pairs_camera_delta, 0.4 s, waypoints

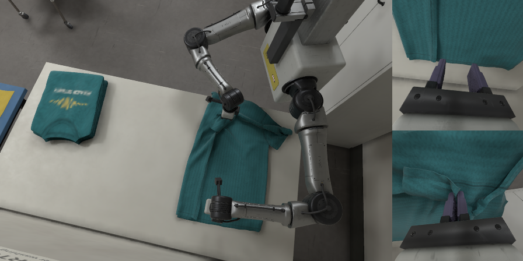R 148 -75 1199, -3 34 94, 21 -92 34, 5. L 79 318 983, -3 33 94, 98 21 -4, 48. Base. Camera 1138, 3 -34 -94

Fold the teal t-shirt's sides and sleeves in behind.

R: position x=-5 y=+1 z=+5 rotation rx=+0.0 ry=+0.0 rz=+0.1 grip=+21
